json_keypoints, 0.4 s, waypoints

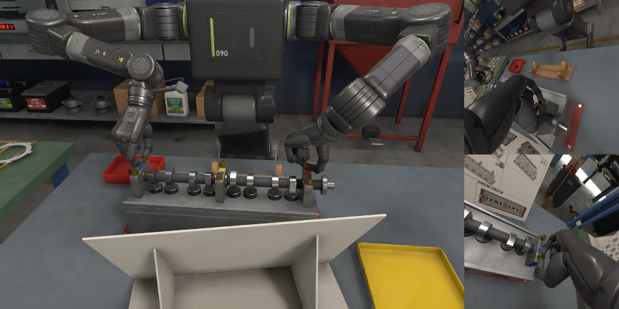R 419 -192 160, 0 1 -100, 98 -20 0, 2, tips 18 34 106, 18 58 108, 7 45 62, -10 43 56, -22 41 51. L 417 200 160, 0 -1 -100, 66 75 0, 2, tips 17 -34 106, 20 -57 108, 7 -45 63, -10 -43 55, -22 -42 51. Base. Camera 1079 128 582, -86 -13 -50, -13 99 -2
{"right": {"points": [419.6, -192.8, 280.3, 408.4, -189.6, 160.4, 430.3, -194.0, 160.3], "thumb": [17.8, 34.0, 106.2], "index": [18.3, 57.7, 108.1], "middle": [6.6, 45.0, 62.3], "ring": [-9.8, 42.6, 55.7], "little": [-21.6, 41.5, 51.0]}, "left": {"points": [416.7, 201.2, 280.4, 424.3, 208.8, 160.3, 409.6, 192.1, 160.4], "thumb": [17.5, -33.8, 106.3], "index": [19.6, -57.3, 108.4], "middle": [6.6, -44.8, 63.0], "ring": [-9.9, -43.3, 55.5], "little": [-21.8, -42.0, 50.8]}, "base": [0.0, 0.0, 0.000]}

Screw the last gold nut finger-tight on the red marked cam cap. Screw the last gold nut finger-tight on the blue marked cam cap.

{"right": {"points": [417.0, -191.4, 279.2, 412.5, -182.2, 159.2, 420.8, -200.4, 159.2], "thumb": [18.3, 40.1, 103.4], "index": [20.4, 48.8, 103.7], "middle": [6.6, 44.6, 63.0], "ring": [-9.9, 42.5, 55.7], "little": [-21.2, 41.5, 51.1]}, "left": {"points": [412.9, 201.0, 279.9, 423.2, 199.6, 159.9, 403.3, 201.7, 159.8], "thumb": [18.5, -40.4, 103.2], "index": [20.4, -49.3, 103.8], "middle": [6.6, -43.8, 64.2], "ring": [-10.3, -42.8, 55.6], "little": [-21.2, -41.1, 52.3]}, "base": [0.2, 0.1, 0.000]}
